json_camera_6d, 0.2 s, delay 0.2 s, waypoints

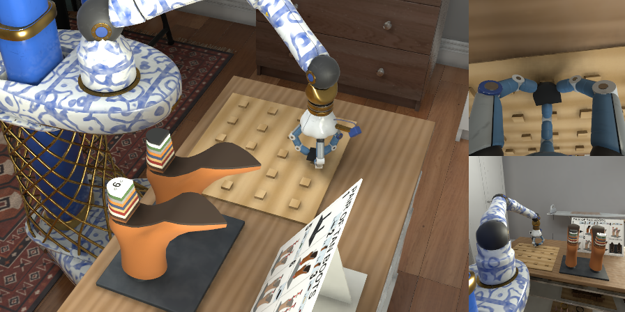R 202 3 1609, 3 75 66, -86 35 -37, 35, tips 0 -25 132, 22 12 132, -23 13 132. Base. Camera 1100, -2 -75 -66
{"arm": {"position": [0.202, 0.003, 1.609], "rotation": [0.511, 0.558, -0.654, -0.859, 0.355, -0.369], "gripper": 0.035, "thumb": [0.000, -0.025, 0.132], "index": [0.022, 0.012, 0.132], "middle": [-0.023, 0.013, 0.132]}, "base": [0.000, 0.000, 0.000]}

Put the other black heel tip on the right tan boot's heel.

{"arm": {"position": [0.201, 0.000, 1.605], "rotation": [0.510, 0.557, -0.655, -0.859, 0.355, -0.368], "gripper": 0.021, "thumb": [0.000, -0.021, 0.130], "index": [0.015, 0.009, 0.129], "middle": [-0.017, 0.010, 0.129]}, "base": [0.001, 0.000, 0.000]}
